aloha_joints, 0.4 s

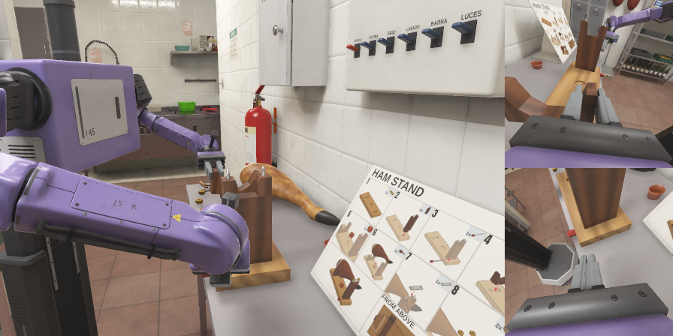R joints 78 59 78 87 117 73 -117, 488 -201 122, -15 73 -67, 98 20 0, 3. L joints 112 128 35 126 127 57 -117, 328 271 172, 45 -86 -26, -88 -47 3, 26. Torso joints 824. Base. Camera 652 -751 469, -19 95 -25, 98 19 -1
[1.959, 2.233, 0.614, 2.204, 2.214, 1.001, -2.037, 0.28, 1.355, 1.028, 1.358, 1.516, 2.048, 1.272, -2.033, 0.03, 0.824, 0.000, 0.000, 0.000]

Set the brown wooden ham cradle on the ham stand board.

[1.941, 2.351, 0.576, 2.086, 2.204, 1.301, -2.463, 0.18, 1.355, 1.028, 1.358, 1.516, 2.048, 1.272, -2.034, 0.07, 0.824, 0.000, 0.000, 0.000]
